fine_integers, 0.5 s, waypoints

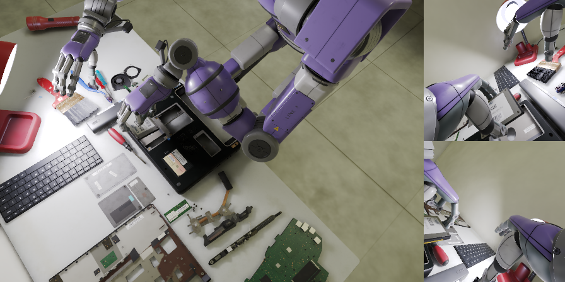R 560 -218 129, 51 34 -79, 66 44 61, 96, tips 15 -12 123, 21 106 124, 4 106 125, -13 107 122. L 493 -69 85, 24 2 -97, -97 0 -24, 65, tips 15 -6 125, 24 -86 126, 6 -86 125, -10 -43 56. Base. Camera 655 340 788, -35 -30 -89, -76 65 8
55969,-21826,12925,12815,23922,8159,9600,1497,-1206,12306,2111,10567,12423,395,10635,12532,-1254,10670,12162,49281,-6920,8511,-20893,20841,-2323,6480,1505,-619,12450,2350,-8605,12575,639,-8592,12544,-992,-4300,5576,0,0,0

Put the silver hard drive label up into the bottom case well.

55985,-21776,12918,12875,23877,8148,9600,1492,-1201,12307,2112,10563,12425,393,10631,12533,-1256,10666,12164,49358,-7003,5656,-20898,20842,-2348,4998,1617,-2427,12323,2283,-7717,12567,661,-7738,12436,-989,-4211,5571,3,41,-5
